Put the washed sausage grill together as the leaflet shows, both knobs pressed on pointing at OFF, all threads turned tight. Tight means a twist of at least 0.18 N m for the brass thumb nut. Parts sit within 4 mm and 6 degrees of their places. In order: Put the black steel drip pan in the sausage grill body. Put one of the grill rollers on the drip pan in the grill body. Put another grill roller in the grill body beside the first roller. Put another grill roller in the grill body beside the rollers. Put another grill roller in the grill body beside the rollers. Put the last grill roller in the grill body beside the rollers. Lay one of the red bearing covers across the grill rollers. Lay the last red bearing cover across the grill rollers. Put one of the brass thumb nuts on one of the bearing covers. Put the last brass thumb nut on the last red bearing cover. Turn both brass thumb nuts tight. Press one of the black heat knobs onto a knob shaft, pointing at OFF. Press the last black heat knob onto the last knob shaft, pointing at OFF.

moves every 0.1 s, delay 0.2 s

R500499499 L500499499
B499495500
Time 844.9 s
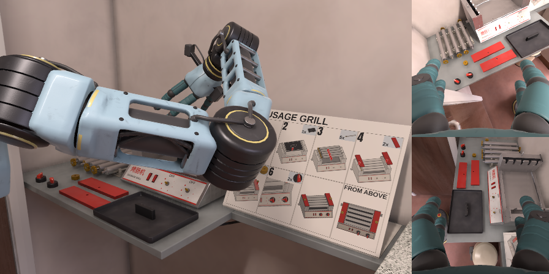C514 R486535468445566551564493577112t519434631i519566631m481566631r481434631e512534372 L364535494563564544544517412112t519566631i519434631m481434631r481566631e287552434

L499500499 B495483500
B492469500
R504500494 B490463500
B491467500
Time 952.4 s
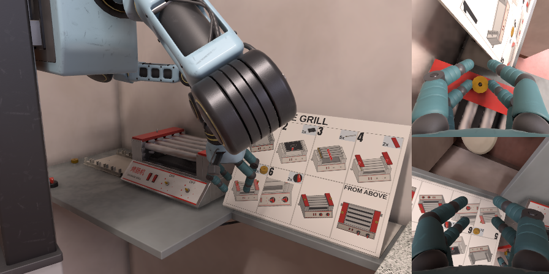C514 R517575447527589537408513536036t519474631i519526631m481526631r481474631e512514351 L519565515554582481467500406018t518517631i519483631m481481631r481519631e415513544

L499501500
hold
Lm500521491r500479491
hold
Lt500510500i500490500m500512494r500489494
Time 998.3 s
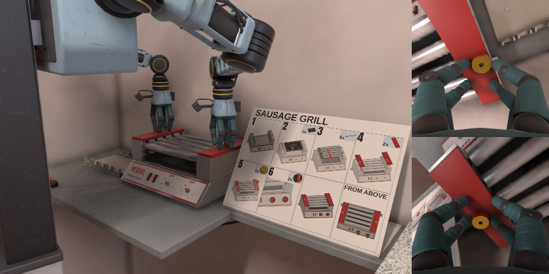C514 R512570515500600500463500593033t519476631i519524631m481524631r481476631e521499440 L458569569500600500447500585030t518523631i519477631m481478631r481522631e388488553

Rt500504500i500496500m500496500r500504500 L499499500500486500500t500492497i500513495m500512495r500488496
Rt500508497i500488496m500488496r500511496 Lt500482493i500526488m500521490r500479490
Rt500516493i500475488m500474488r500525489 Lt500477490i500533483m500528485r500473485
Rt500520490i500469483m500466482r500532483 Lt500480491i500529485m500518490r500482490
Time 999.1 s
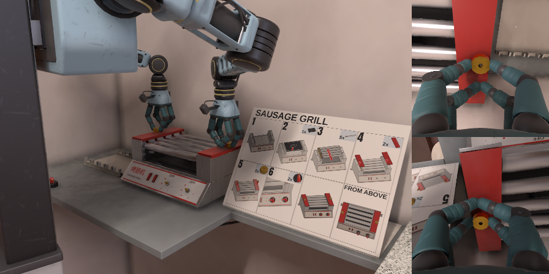C514 R512570513500600500430500571000t519492626i519503625m481519630r481482630e524498438 L457570571500600500420500560021t518519630i519482630m481495626r481506626e387488553

R497500503500537500500r500503501e493501507 L503499494500534500500t500489497i500517494m500503499r500497499
R496500507500559500500t500499500m500495499r500503500 L505499491500554500500t500491498i500514496m500501500r500499500
R496500510500572500500t500501500i500501500m500494499r500504500 L505499489500566500500t500492498i500511497m500498501r500502501
R498500510501576500500t500501500r500504499 L503499487500570501500t500494499i500509498m500496502r500504502
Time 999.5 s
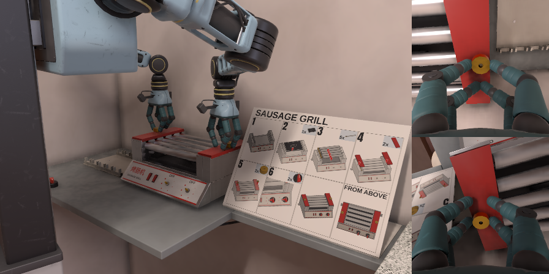C514 R512570514500600500448500585020t519482631i519518631m481521632r481480632e523498439 L458570570500600500434500575022t518520631i519481631m481494627r481507627e387488553

R500500510501577500500i500499500m500493499r500505499e486503511 L501499487500572501500t500495499i500506498m500495502r500506502
R504500509501578500500m500493498e487501511 L499499487500572500500t500496499i500505499m500494502r500506502
R506500508501578500500r500506498e488500512 L497499488500572500500t500496499i500504499m500494502r500506502
R508500507500578500500 L494499489500571500500t500497499i500503499
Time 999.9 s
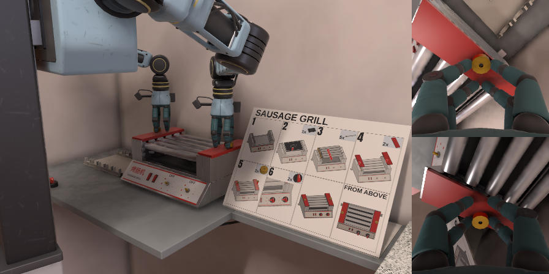C514 R511570518500600500531500595019t519483631i519518631m481520632r481480632e519500442 L459569566499600500507500600023t518521631i519481631m481490629r481511629e388488553

R510500505500578500500m500492497r500507498 L492499490500572500500i500503499m500496501r500504501
R509500502501566500500r500507498 L493499492499561500500t500499500i500502500m500499500r500501500
R506499500501544499500r500508497 L495499495499541500500t500501500i500501500m500502499r500498499
R501499498501510499500t500493500i500507500m500500498r500501498 L498499498500509500500t500502500i500498500m500500499r500500499
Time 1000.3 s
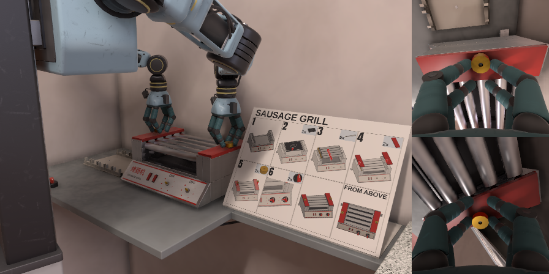C514 R514570521499600499593501536019t519483631i519517631m481519632r481480632e515500445 L457569563500600500578500563024t519520631i519480631m481485630r481516630e387487553

R495499497500472500500m500501498r500500498 L503499501500475500500t500505500i500496500m500498500r500502500e505498502
R491499495500444500500m500502498r500499498 L506499504501449500500t500504500m500497500r500503500
R489499493500429500500r500499498 L507499506500434500500t500502500m500494501r500506501
R490499490500424500500m500502499r500498499e510496494 L506500507500429500500t500499500m500494501r500506501
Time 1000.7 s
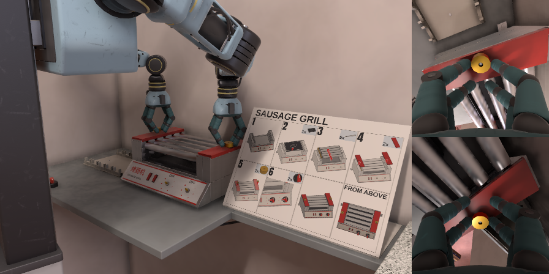C514 R514570521500600500595500530030t519477631i519522631m481521630r481479631e514501445 L457569563500600500582500557030t519524631i519478632m481485629r481516630e386486553

R492499488500423500500m500502500r500498500e511495493 L504499509500428500500i500500499m500494501r500505501
R495499487500422500500m500503501r500497501e512494493 L502499509501428500500
R497499486500422500500e512495492 L500499509501428500500
R500499486500422500500 L497499509501429500500r500502500
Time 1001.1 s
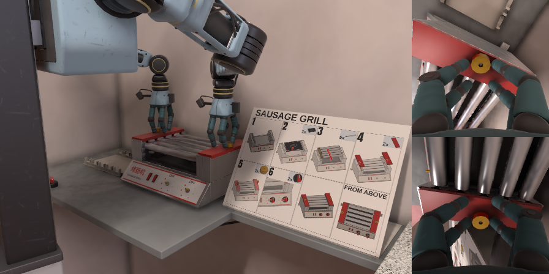C514 R511570518500600500539500592033t519476631i519524631m481523630r481477630e518500443 L459569566500600500516500599031t519524631i519476631m481479630r481522631e388487553

R502499486499422500500r500499501 L495499509500429500500
R504500488499434500500t500505500i500495500m500496501r500504501 L494499507500439500500t500495500i500504500m500504500r500496500
R503500492499456500500 L496499504500459500500
R500499498500491500500t500505500i500495500r500505500 L498499499500491500500i500504500
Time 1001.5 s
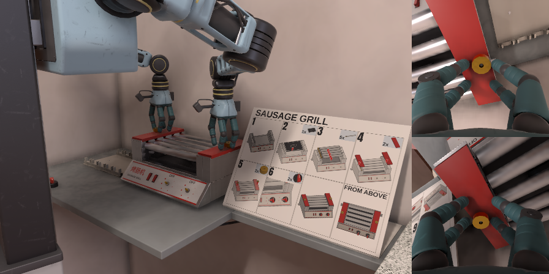C514 R512570514500600500453500588033t519476631i519524631m481524631r481475631e522499439 L458569570500600500439500579031t519523631i519476631m481477631r481523631e388487553

R497499503500528500500t500501500i500499500m500498500r500502500 L503499495500526500500t500496499i500504499m500504499r500496499
R496499507500556500500t500507497i500488496m500488496r500512496e490502509 L505499491500552500500t500490496i500515495m500514495r500486495
R496499509500571500500t500515493i500476489m500476489r500524489e487502512 L505499489500565500500t500483492i500525489m500523489r500477489
R499499510500576500500t500521490i500469483m500468483r500533483e486502512 L504499488500570500500t500483492m500521490
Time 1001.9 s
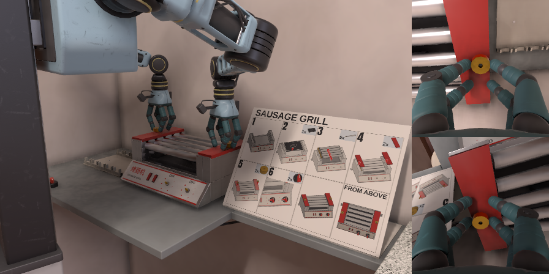C514 R512570514500600500448500585023t519481631i519519631m481521631r481479631e523499439 L457569570500600500434500575024t519520631i519480631m481482630r481518631e388487553

R501499510501578500500t500514494i500479488m500470485r500530485e486503511 L502499487500572500500t500483494i500523491m500512495r500488495
R504499509501578500500t500491505i500514507m500499501r500501501e486503510 L499498486500572500500t500486495i500520492m500506498r500494498
R506499508501578500500t500489505i500516507r500502501e487502510 L497498487500572500500t499486496i500519493m500505499r500495498
R508499507501578500500i500515506e488501509 L495499488500572500500t499488497i500517494m500503499r500496499
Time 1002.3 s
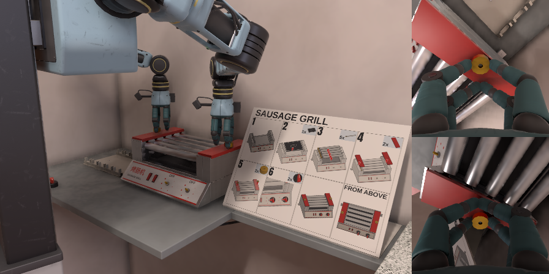C514 R511570518500600499531501595000t519492626i519503625m481518630r481481631e519500442 L459570567499600500507500600021t519519630i519481630m481494626r481506626e388488553

R510499504501578500500m500497500e491502508 L493499489500572500500t499489497i500514495m500501500r500498500
R509499502500566500500m500496500r500505499e492501506 L493499491500561500500t500494499i500507498r500499500
R507499500500545499500t500501500i500501500r500505499 L494499494500541500500t500500499i500501500m500500499r500500499
R501499499500510499500t500494500i500507500m500503499r500498498 L498499498500510500500t500502500i500498500m500498500r500502500
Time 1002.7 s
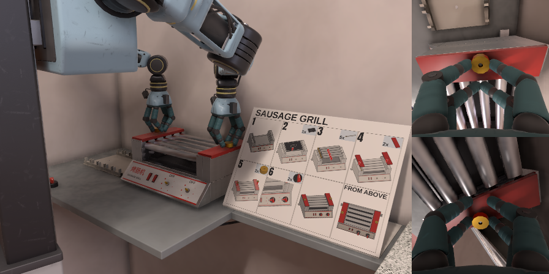C514 R514570521499600500593501536020t519482631i519518631m481520632r481480632e515500445 L457570563500600500578500563022t519519631i519481631m481493627r481507627e387486553

R495499497501472499500m500504499r500497498 L503499501500475500500t500504500i500497500m500496500r500504500
R491500495501443500500m500505499r500497498 L506499505500449500500t500503500m500497500r500503500
R490500493500429500500r500497499 L507499506500434500500
R491499490500424500500m500501500r500498500e509496495 L506499508500430500500t500499500m500492502r500508502
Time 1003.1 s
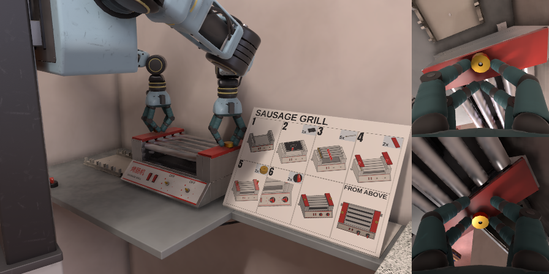C514 R514570521500600500595500530030t519477631i519523631m481523631r481478631e514501445 L457569563500600500582500558028t519522631i519478631m481491627r481509627e386486553

R492499488500423500500e510495494 L504499508500429500500t500499500m500490503r500510503
R494499487500422500500r500500501e512494493 L502499509501428500500t499500500i500499500m500489503r500511503
R496500486500422500500 L499499509501428500500t500501500m500492502r500508502
R500499486500422500500 L497499510501428500500t500501500m500495502
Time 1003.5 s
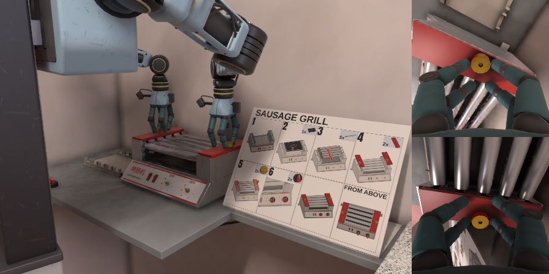C514 R512570518500600500539500592033t519476631i519525631m481524631r481475630e518500443 L459569566500600500516500599029t519523631i519477631m481484629r481517629e388488553

R502499486499422500500 L495499509500428500500e499499500
R504499488499434500500t500505500i500495500m500494500r500505500 L495499507500439500500t500496500i500505499m500503500r500496500e498497500
R503500492499456500500 L496499504500459500500t500484495i500523491m500522492r500478492
R500499497500490500500t500505500i500495500r500505500 L499499500501491500500t500496500i500504500m500504500r500497501
